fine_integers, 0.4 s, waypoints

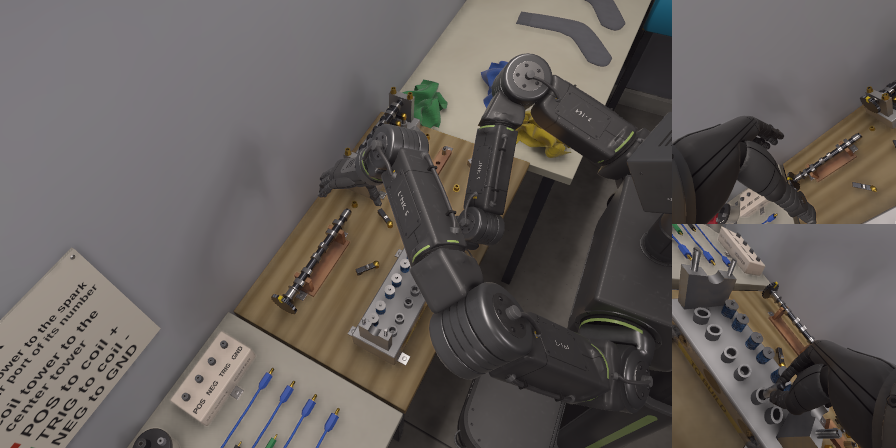R 427 40 115, 0 0 -100, 98 19 0, 1, tips 13 29 104, 13 48 106, 6 38 53, -9 36 47, -18 35 42. L 565 87 374, 0 0 -100, -100 0 0, 81, tips 13 10 103, 18 -89 104, 3 -90 105, -11 -90 102, -24 -88 86. Base. Camera 275 560 1108, 33 -45 -83, -88 -46 -10
42696,4031,11532,-19989,-24228,29,134,1299,2926,10444,1321,4849,10552,562,3792,5256,-886,3586,4701,-1840,3502,4239,56506,8698,37369,22202,-22211,-25,8060,1263,1034,10330,1774,-8904,10425,333,-8953,10525,-1054,-9012,10209,-2365,-8788,8574,0,0,0

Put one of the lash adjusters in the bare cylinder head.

42694,4209,10779,-19926,-24187,-99,83,1381,4238,10023,1621,3495,9976,560,3790,5241,-904,3609,4695,-1810,3503,4234,56512,8752,37363,22210,-22218,-18,8060,1263,1034,10330,1774,-8904,10425,333,-8953,10525,-1054,-9012,10209,-2365,-8788,8574,8,-5,0
